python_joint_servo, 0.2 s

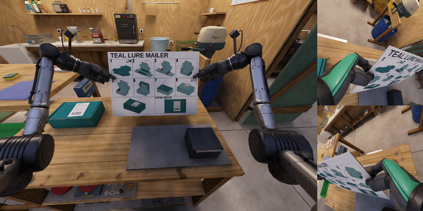R joints 63 22 -2 69 67 -99 52, 619 -194 263, -22 91 -37, 86 0 -50, 0, tips 15 39 124, 24 51 125, 6 52 124, -10 42 56, -22 42 51. L joints 63 24 -4 69 70 -97 53, 619 191 264, -22 -90 -37, -86 0 51, 0, tips 14 -40 123, 22 -52 125, 5 -52 124, -11 -43 56, -22 -42 51. Torso joints 252. Base. Head -2 32. Camera 141 -4 476, 78 -3 -63, -3 -100 0
right.servo_j([1.100, 0.382, -0.028, 1.210, 1.174, -1.724, 0.908])
right.gripper.move(0.000)
right.move_thumb(0.015, 0.039, 0.124)
right.move_index(0.024, 0.051, 0.125)
right.move_middle(0.006, 0.052, 0.124)
right.move_ring(-0.010, 0.042, 0.056)
right.move_little(-0.022, 0.042, 0.051)
left.servo_j([1.102, 0.412, -0.068, 1.211, 1.215, -1.701, 0.924])
left.gripper.move(0.000)
left.move_thumb(0.014, -0.040, 0.123)
left.move_index(0.022, -0.052, 0.125)
left.move_middle(0.005, -0.052, 0.124)
left.move_ring(-0.011, -0.043, 0.056)
left.move_little(-0.022, -0.042, 0.051)
torso.move(0.252)
base.move(0.000, 0.000, 0.000)
head.move(-0.031, 0.564)

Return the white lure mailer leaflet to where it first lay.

right.servo_j([1.099, 0.383, -0.026, 1.215, 1.175, -1.726, 0.910])
right.move_thumb(0.018, 0.064, 0.112)
right.move_index(0.020, 0.037, 0.119)
right.move_middle(0.005, 0.041, 0.117)
right.move_ring(-0.010, 0.043, 0.056)
left.servo_j([1.100, 0.415, -0.065, 1.214, 1.217, -1.704, 0.924])
left.move_thumb(0.017, -0.063, 0.112)
left.move_index(0.020, -0.039, 0.119)
left.move_middle(0.005, -0.041, 0.118)
left.move_little(-0.022, -0.041, 0.051)
base.move(-0.015, 0.038, 0.003)
